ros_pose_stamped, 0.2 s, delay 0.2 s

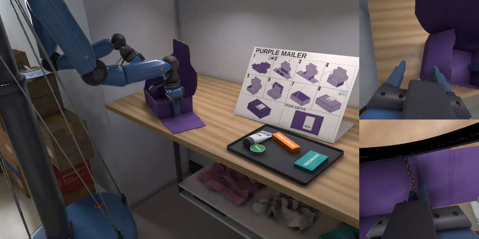R 510 -115 15, 4 1 -100, -1 -100 -1, 6. L 465 143 129, 53 0 -85, 0 -100 -1, 69. Base. Camera 126 -1282 559, 29 86 -43, 93 -36 -9
right_pose: {position: {x: 0.5098, y: -0.1152, z: 0.0153}, orientation: {x: -1.000, y: 0.003, z: -0.018, w: 0.004}}
right_gripper: {position: 0.0065}
left_pose: {position: {x: 0.4653, y: 0.1433, z: 0.1287}, orientation: {x: -0.961, y: 0.003, z: -0.276, w: 0.003}}
left_gripper: {position: 0.0690}
base: {forward: 0.0000, left: 0.0000, turn_left: 0.000}

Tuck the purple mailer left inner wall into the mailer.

right_pose: {position: {x: 0.5100, y: -0.1165, z: 0.0011}, orientation: {x: -1.000, y: 0.003, z: -0.017, w: 0.000}}
right_gripper: {position: 0.0000}
left_pose: {position: {x: 0.4818, y: 0.1113, z: 0.0781}, orientation: {x: -0.976, y: 0.002, z: -0.219, w: 0.002}}
left_gripper: {position: 0.0698}
